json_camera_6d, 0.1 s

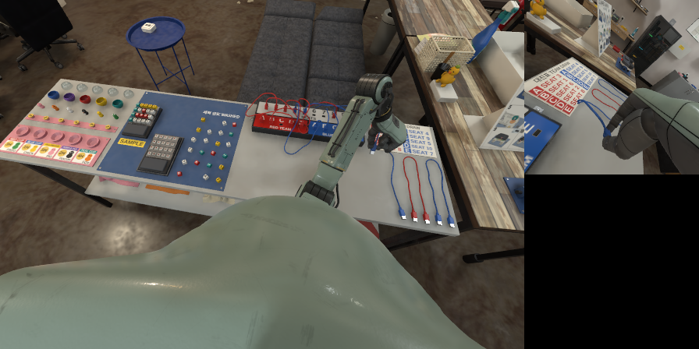R 410 -103 758, -4 48 88, 96 26 -10, 1, tips 19 41 148, 22 69 150, 8 54 76, -13 51 68. Base. Camera 758, 0 -47 -88
{"arm": {"position": [0.410, -0.103, 0.758], "rotation": [0.276, -0.840, 0.467, 0.961, 0.260, -0.100], "gripper": 0.001, "thumb": [0.019, 0.041, 0.148], "index": [0.022, 0.069, 0.150], "middle": [0.008, 0.054, 0.076], "ring": [-0.013, 0.051, 0.068]}, "base": [0.000, 0.000, 0.000]}

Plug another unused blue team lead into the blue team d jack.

{"arm": {"position": [0.393, -0.148, 0.782], "rotation": [0.302, -0.901, 0.311, 0.951, 0.306, -0.037], "gripper": 0.000, "thumb": [0.021, 0.055, 0.144], "index": [0.024, 0.056, 0.146], "middle": [0.008, 0.054, 0.076], "ring": [-0.013, 0.051, 0.068]}, "base": [0.000, 0.000, 0.000]}
